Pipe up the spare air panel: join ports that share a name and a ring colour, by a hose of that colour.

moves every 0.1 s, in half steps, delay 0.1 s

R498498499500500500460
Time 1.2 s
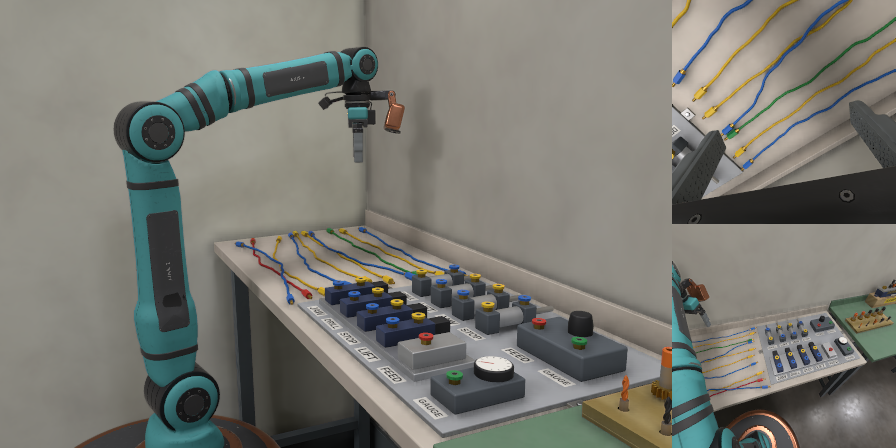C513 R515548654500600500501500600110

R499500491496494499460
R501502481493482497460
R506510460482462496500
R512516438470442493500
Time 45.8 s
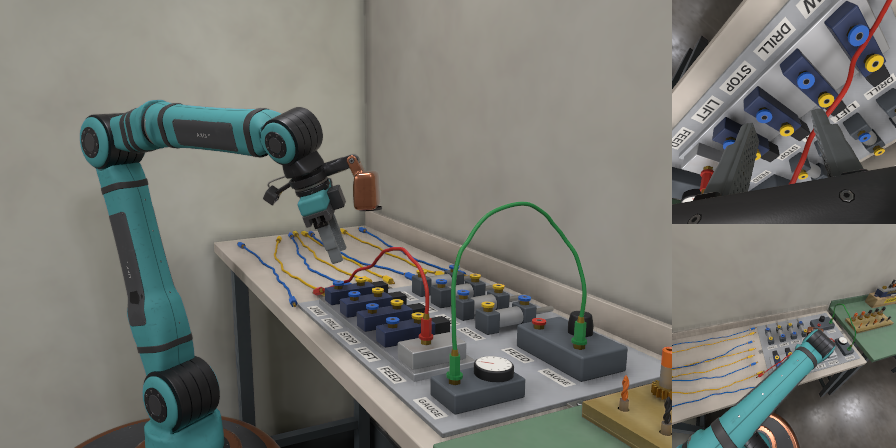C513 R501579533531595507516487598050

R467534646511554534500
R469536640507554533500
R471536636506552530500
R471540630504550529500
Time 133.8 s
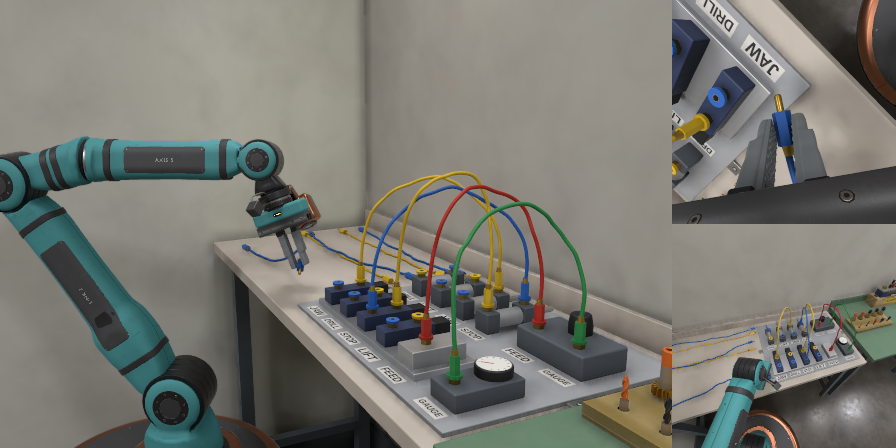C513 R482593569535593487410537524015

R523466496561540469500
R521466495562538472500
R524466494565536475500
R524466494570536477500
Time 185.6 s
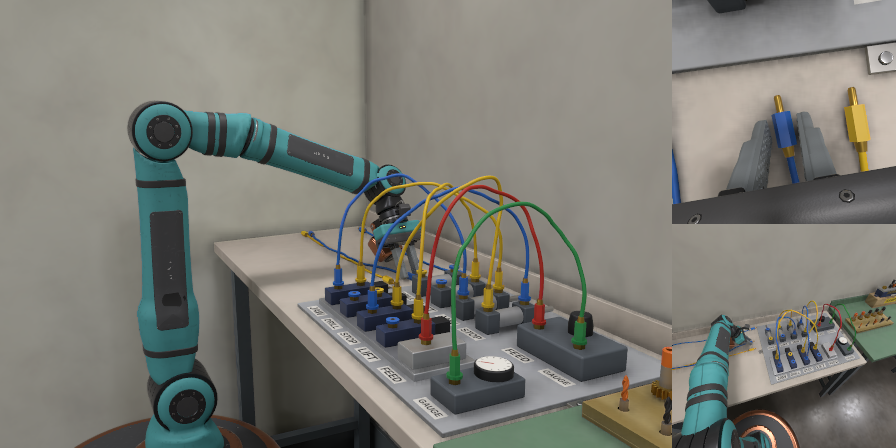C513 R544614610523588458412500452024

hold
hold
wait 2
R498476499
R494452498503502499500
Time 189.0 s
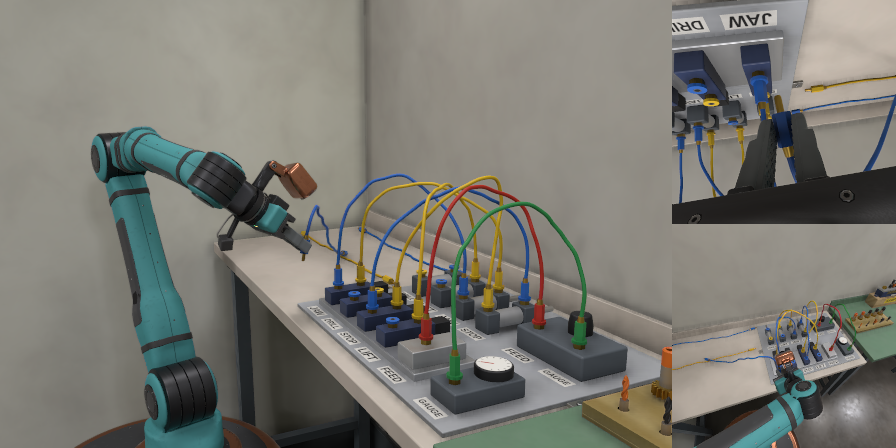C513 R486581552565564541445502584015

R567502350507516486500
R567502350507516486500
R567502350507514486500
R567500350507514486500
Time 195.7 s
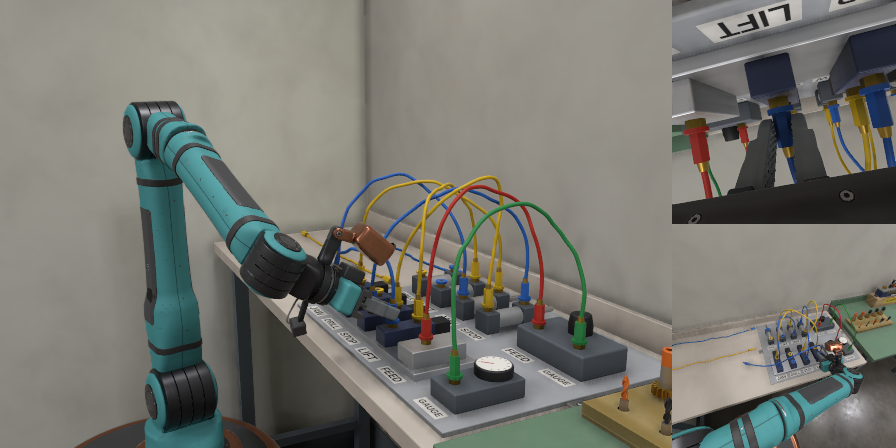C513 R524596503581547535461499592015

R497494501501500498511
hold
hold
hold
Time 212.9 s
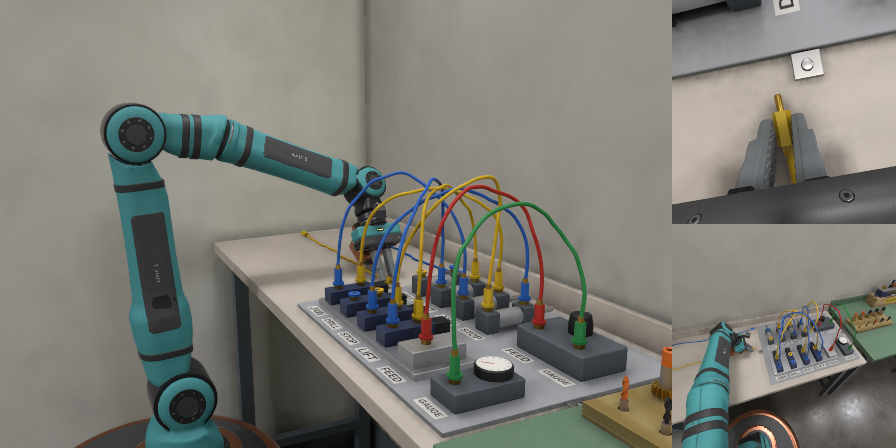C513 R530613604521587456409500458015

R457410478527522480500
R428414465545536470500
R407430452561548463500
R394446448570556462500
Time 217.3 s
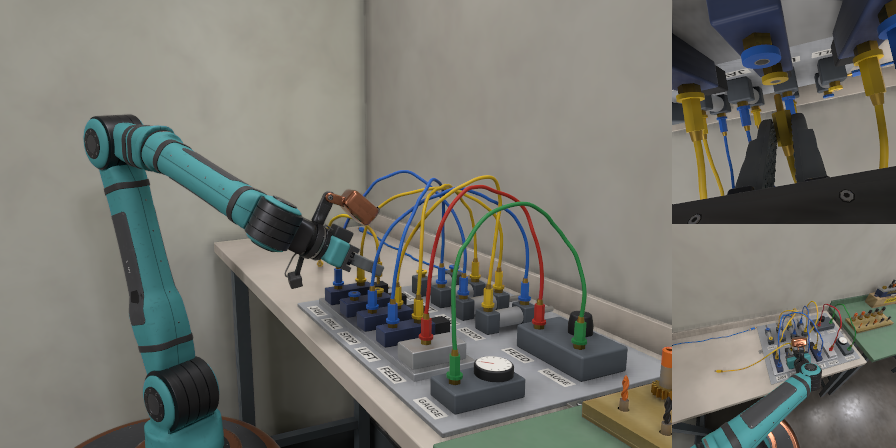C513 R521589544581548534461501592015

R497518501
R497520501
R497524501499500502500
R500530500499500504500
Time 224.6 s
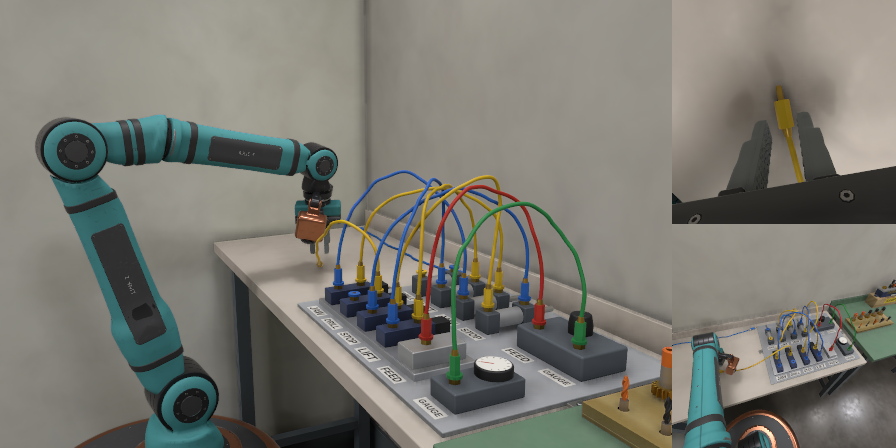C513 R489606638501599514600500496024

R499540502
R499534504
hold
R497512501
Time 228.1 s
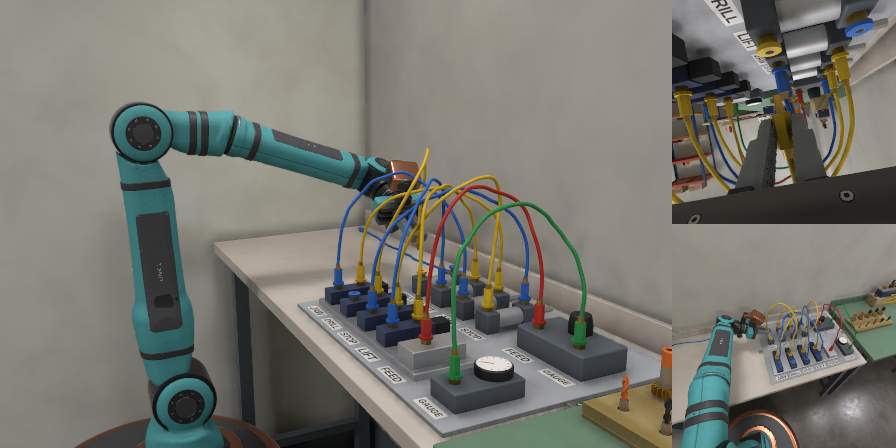C513 R545584577534543417592501538015

R503536486
hold
hold
hold
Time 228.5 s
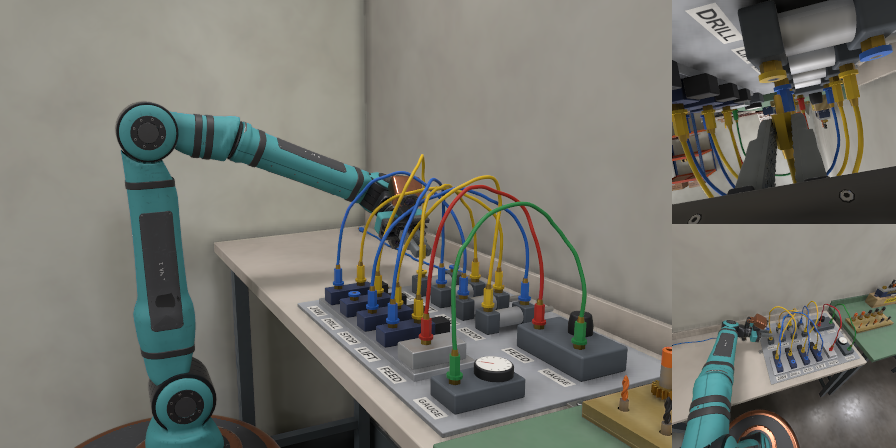C513 R546590575535541416592501538015

hold
hold
R498506499
R497512501
R497518501
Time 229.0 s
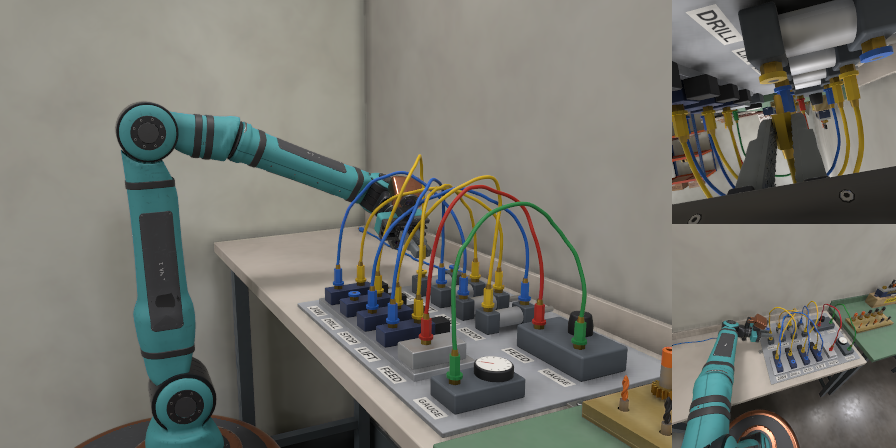C513 R546590575535541416592501538015

R498518499
R498520499
R499524497
R499530497504500501500
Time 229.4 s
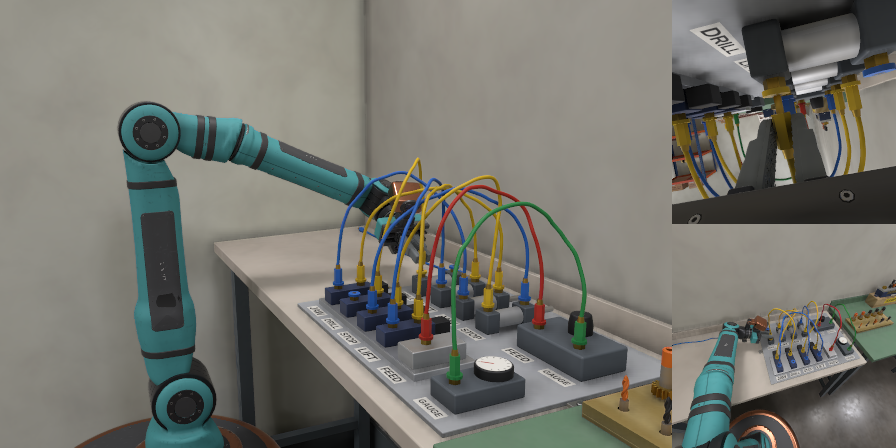C513 R546593575535541416592501538015

R499538497507500503500
R501538496509500503500
R501536496509500505500
R501534496
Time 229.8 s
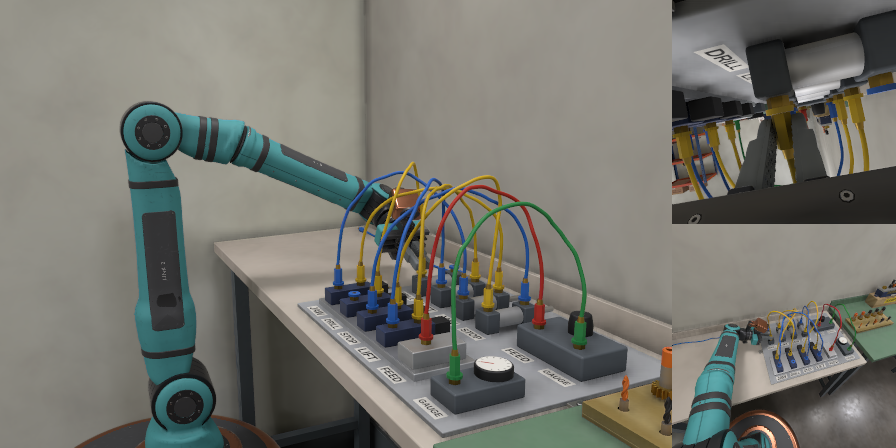C513 R546597575535542416592500539015

R501532496509500505500
R499514497505500504500
R498498499499500502500
R498496499
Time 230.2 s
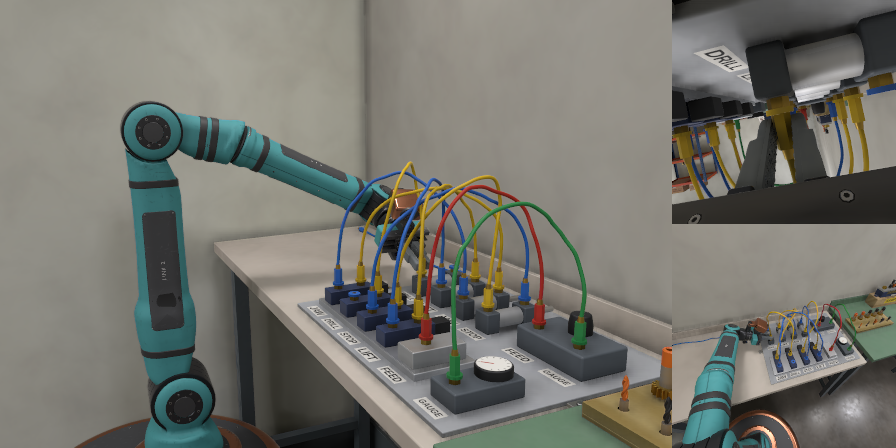C513 R546597575535542416592500538015

R498494499
R498494499500498500500
hold
hold
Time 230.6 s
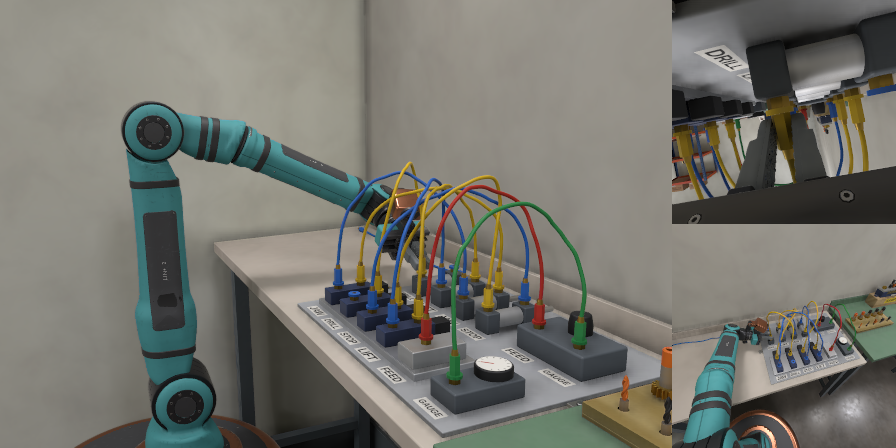C513 R546597575534542416592501538015

hold
R498494499498500499511
hold
hold
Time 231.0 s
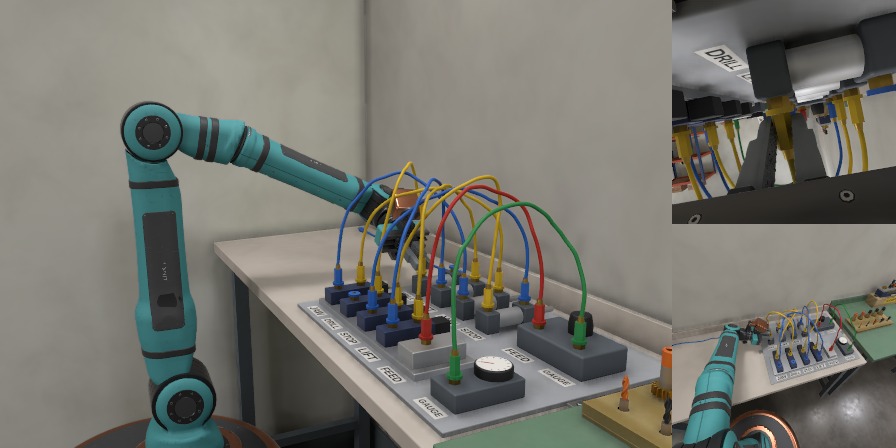C513 R546597575535542416592501539022

hold
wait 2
R491490518
R484480537499498502500
R478464558497490518500
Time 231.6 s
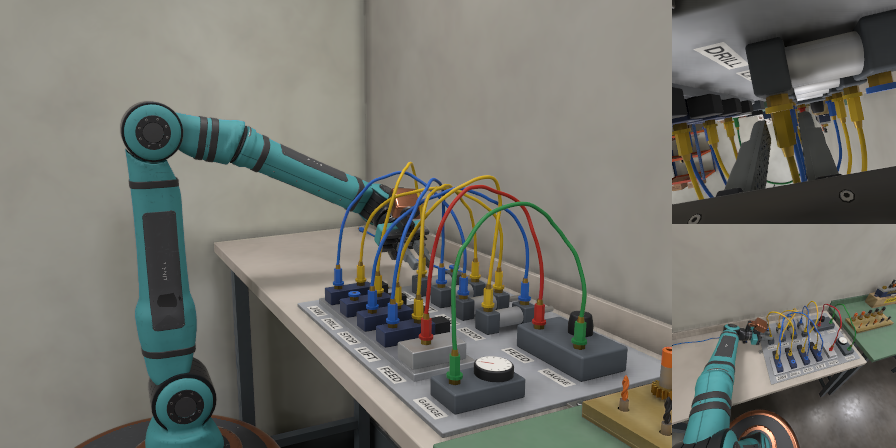C513 R546596575535541416592501539026

R477454566494480540500
R484450560488466566500
R493452548485452586500
R501452539483442598500
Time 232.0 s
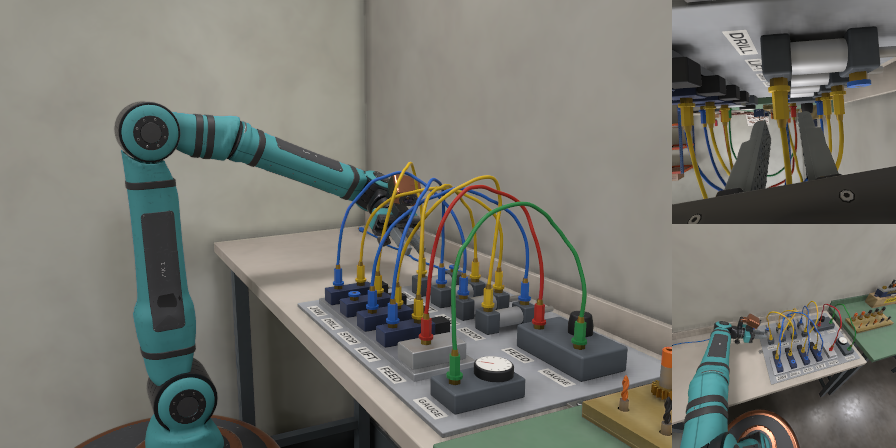C513 R543590585535545418586519547026

R502452535481436602500
R503454533482430600500
R505454534483428598500
R508460535481424596500
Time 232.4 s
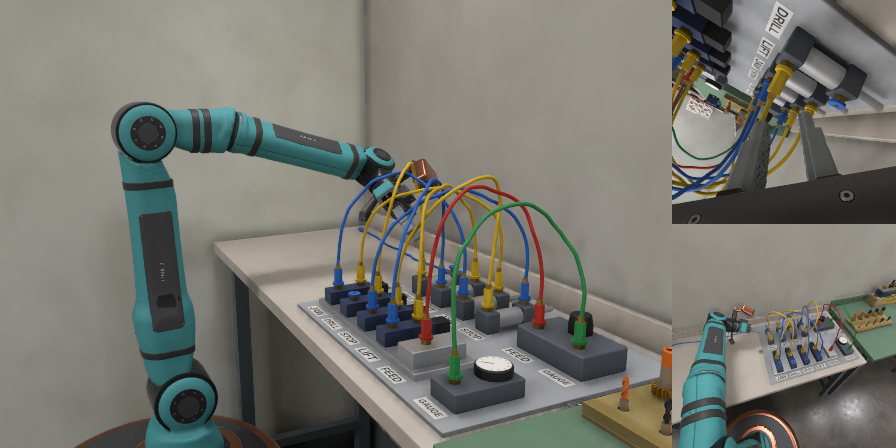C513 R544583591533556424543563565026

R514470537482420594524
R523484543484416590500
R532498546484414588500
R543514550484412584500
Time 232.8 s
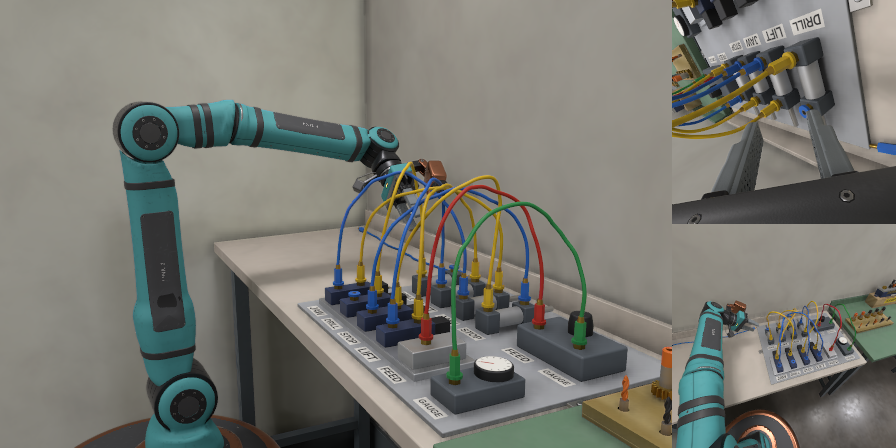C513 R546578597532567433475574562049

R553528554485410582500
R558538556486406578500
R562540557487404576500
R562542557488400572500
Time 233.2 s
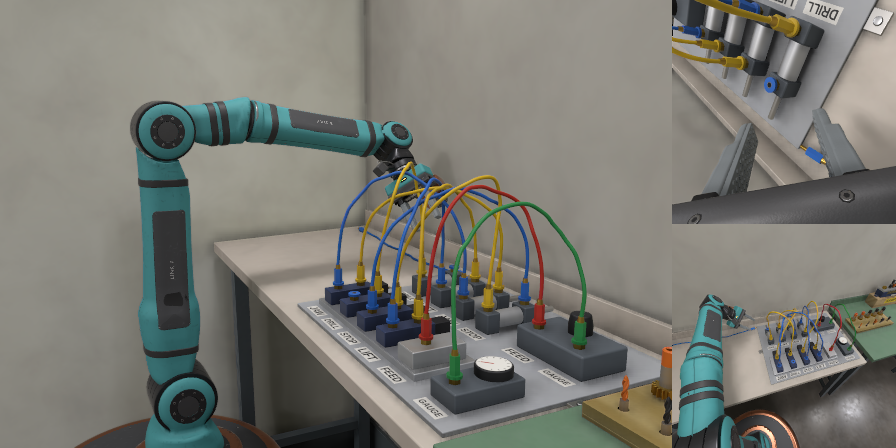C513 R554581606530576442420553528050

R562544557489400569500
R560548552490402562500
R556552544491412552500
R541556526495436537500
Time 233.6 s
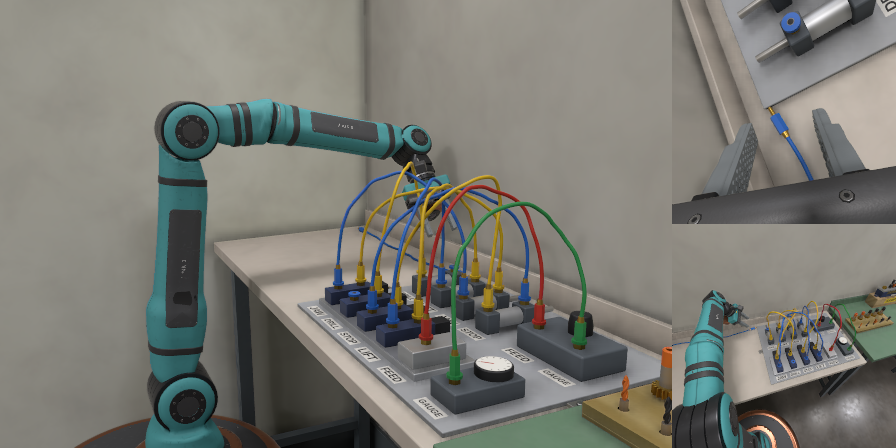C513 R564589616527584453405517475050

R526554510499462521500
R511540498
hold
R501506498500498500500
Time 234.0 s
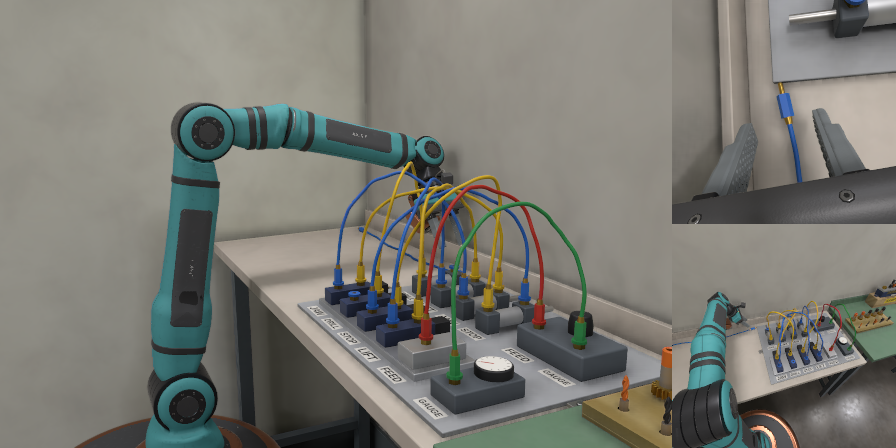C513 R570598619526587458414501448050

R498500499
hold
hold
R503518491500500500474
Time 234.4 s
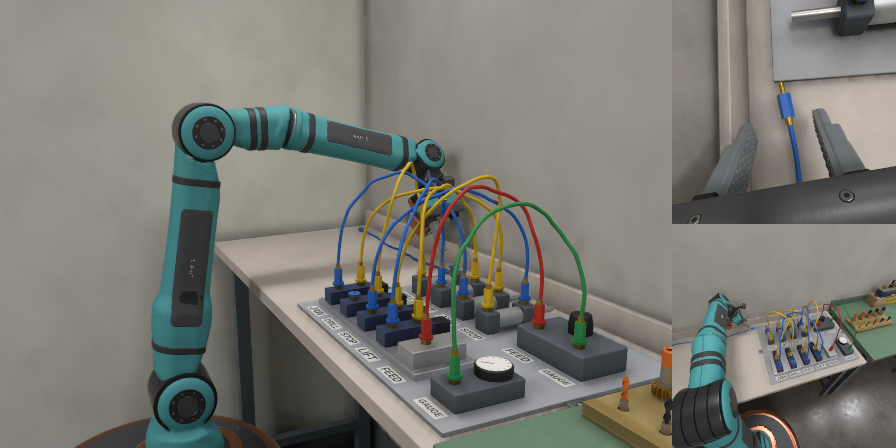C513 R570599619526587458415500448050

R508540484
R511558476
R512562474
R511556476
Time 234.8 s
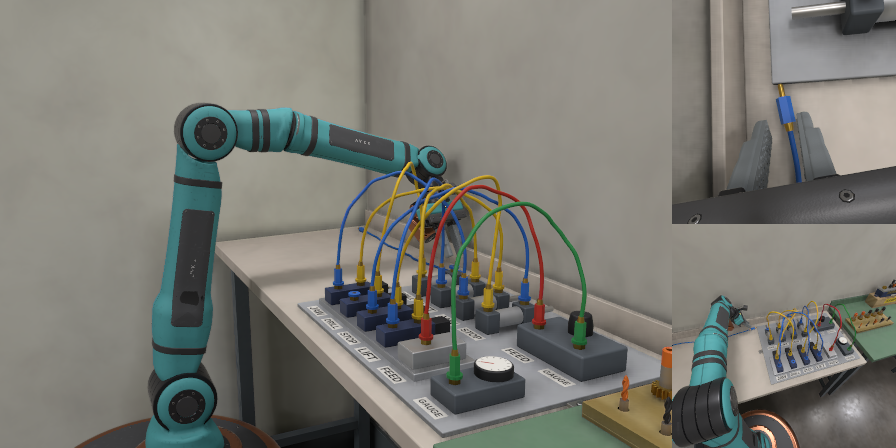C513 R572604617526587458415500448024

R510546478
R507528486
hold
R500502496
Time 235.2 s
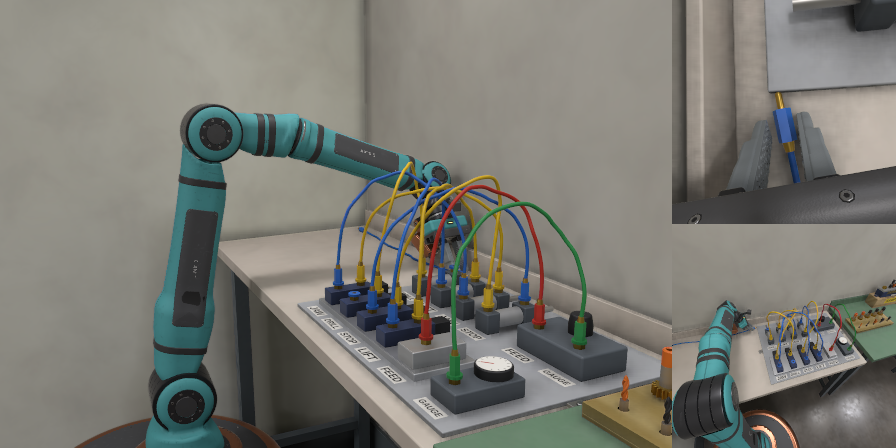C513 R574613614526587458415500448024

hold
R499498497500500500476
hold
hold
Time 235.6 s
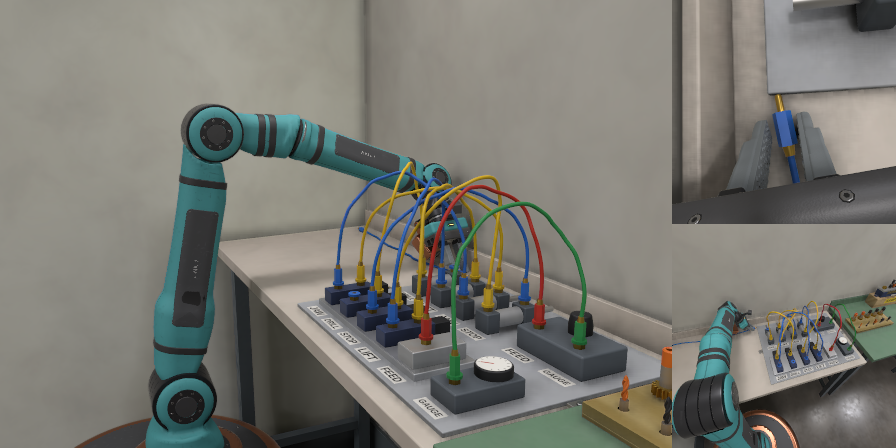C513 R574613613526587458415500448023

hold
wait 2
R489476496
R479450492
R464416493
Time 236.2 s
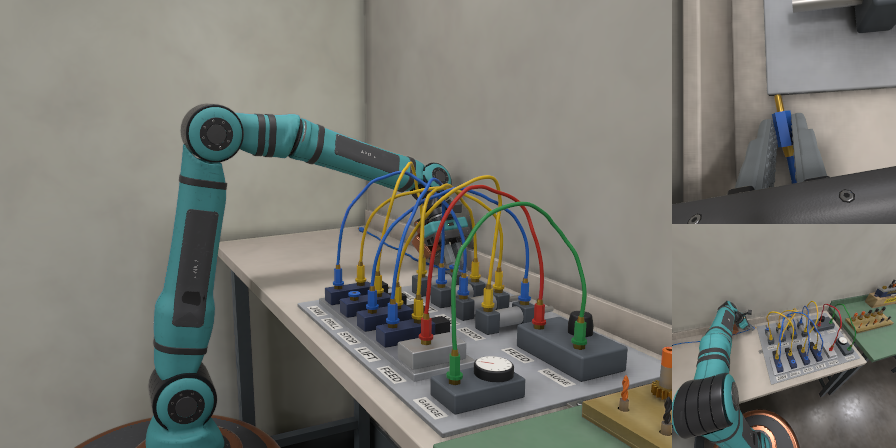C513 R573612613526587458415500448015

R453390495
R437372502503502497500
R419366504508508495500
R393394490525522484500
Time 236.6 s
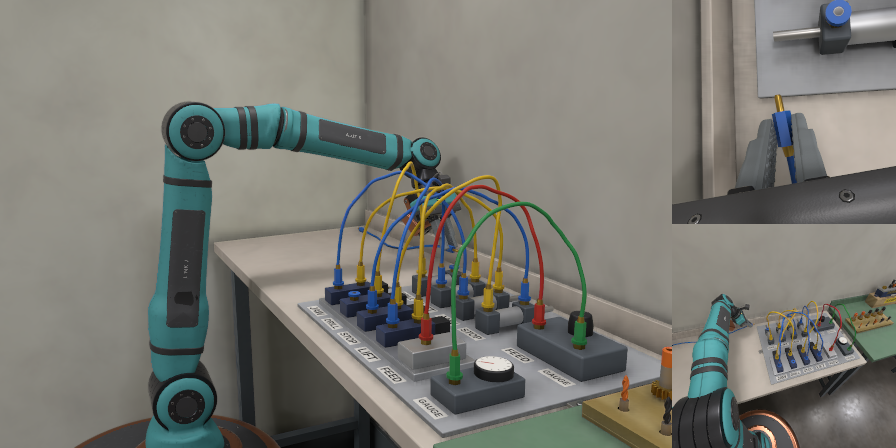C513 R566595613527587459415501448015

R370428466542536473500
R354460446557548468500
R349478435566554467500
R348488433571556469500
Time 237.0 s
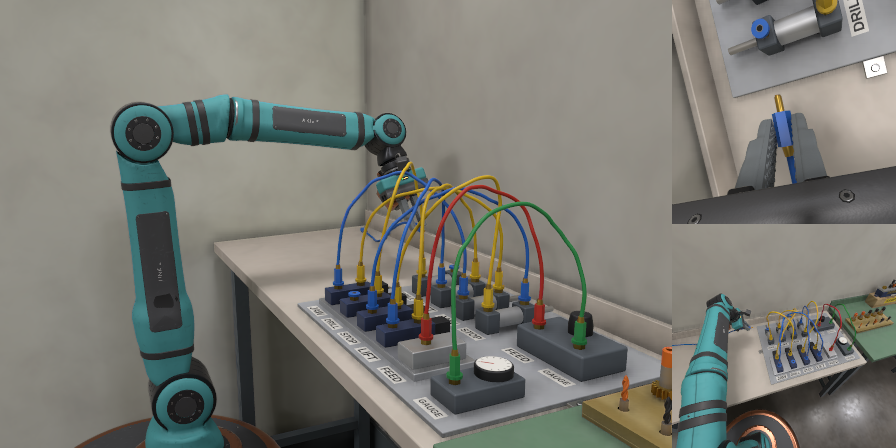C513 R545583608533591474408524469015

R346492432574558472500
R348492433574558479500
R354492435572556484500
R370494443564548488500
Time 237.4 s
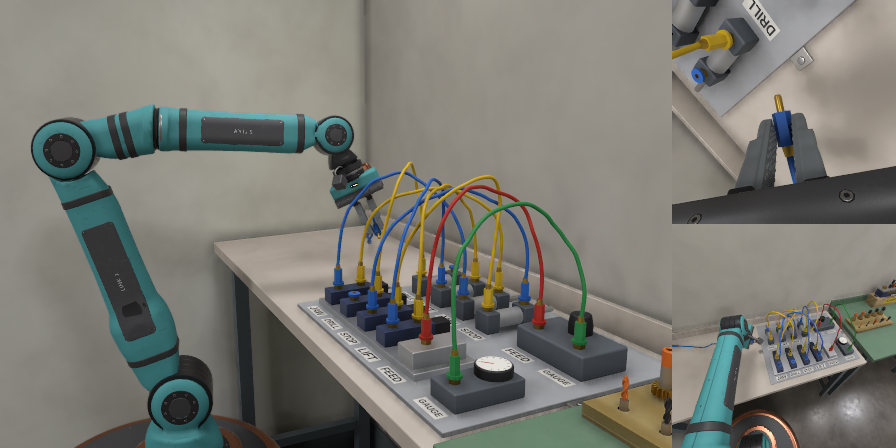C513 R520582597542591500410542514015

R388494452557542491500
R402494459551536495500
R412494461546532498500
R421496464541528498500
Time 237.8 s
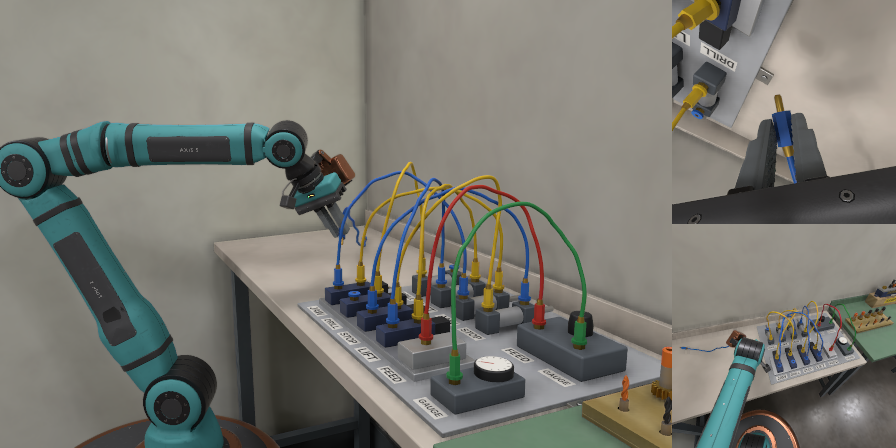C513 R502581588549585519419536547015

R431496468537524499500
R436496472534522500500
R438498473533520502500
R440496471533520502500
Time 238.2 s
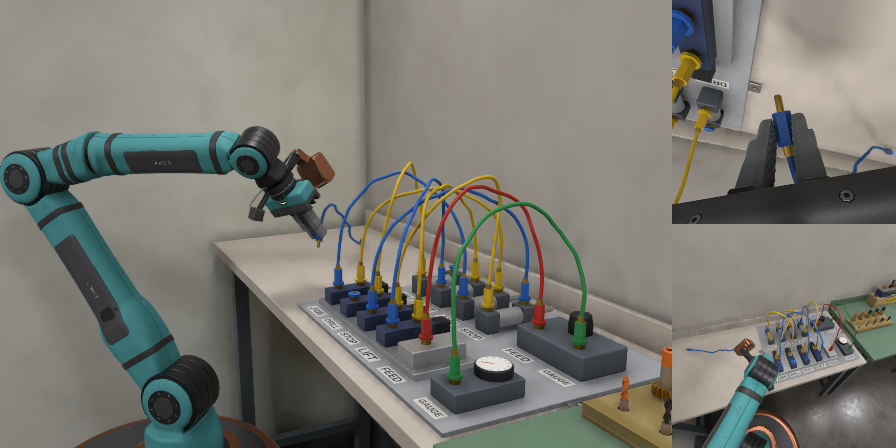C513 R490581583553580530428524565015

R454498464532518501500
R466498453528518500500
R477498447527518497500
R481498442525518496500
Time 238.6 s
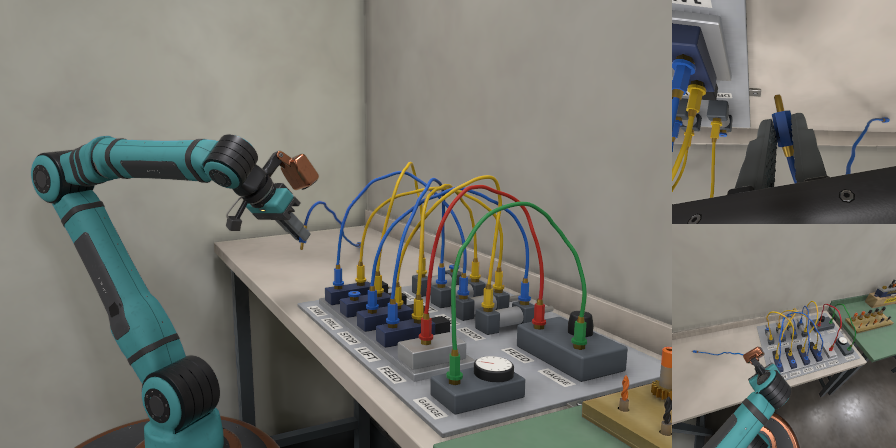C513 R482580577557573538435512575015

R484500441525518496500
R503502418522520493500
R531502388520524486500
R557504359518526479500
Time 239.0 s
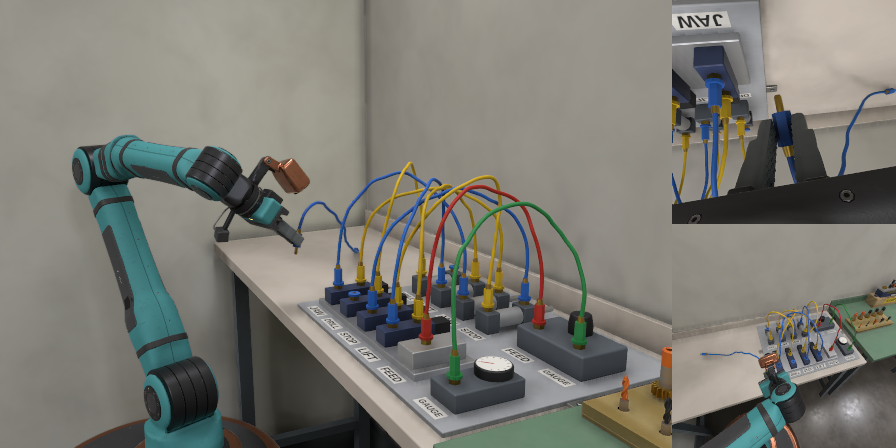C513 R481580567563566541444503583015

R571506345517528477500
R579508361515526476500
R587512387512522479500
R593518432508514484500
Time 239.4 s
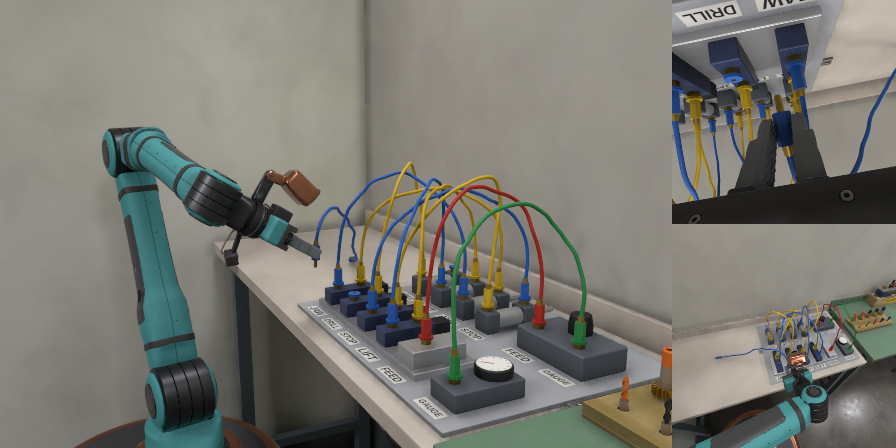C513 R492581544577553537457501590015

R597526474
R578534501501504496500
R552540511
R526532510
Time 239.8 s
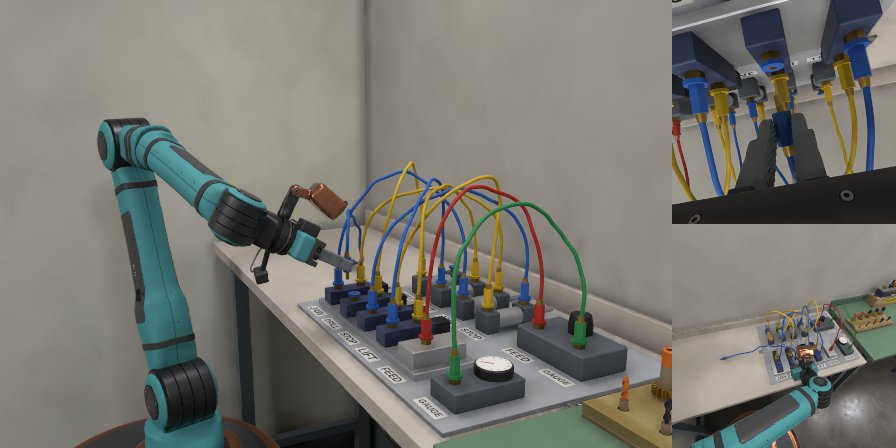C513 R507586538581548534461500592015

R511520506
hold
hold
hold
